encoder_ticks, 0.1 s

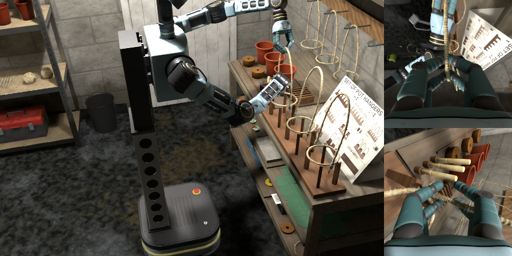R joints 46 12 -52 70 72 -49 -40, 587 81 907, 28 76 -59, 20 55 81, 17, tips 19 -16 131, 19 18 131, -19 18 131, -19 -15 130. L joints 96 21 -80 59 116 -83 -144, 581 23 1128, -3 -55 -83, 100 -6 1, 0, tips 19 0 128, 19 -4 130, -19 -3 129, -19 4 131. Torso joints 722. Base. Camera -102 -1537 1931, 12 80 -59, 98 -19 -7
2572,2184,1462,2845,2868,1492,1595,17,19,-16,131,19,18,131,-19,18,131,-19,-15,130,3145,2285,1133,2720,3366,1109,415,0,19,0,128,19,-4,130,-19,-3,129,-19,4,131,722,0,0,2048

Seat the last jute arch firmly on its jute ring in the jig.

2566,2177,1461,2831,2871,1501,1580,21,18,-20,131,19,18,131,-19,18,131,-19,-19,131,3148,2285,1135,2718,3368,1106,415,0,19,-15,118,19,23,111,-19,23,111,-19,-26,109,722,0,0,2048
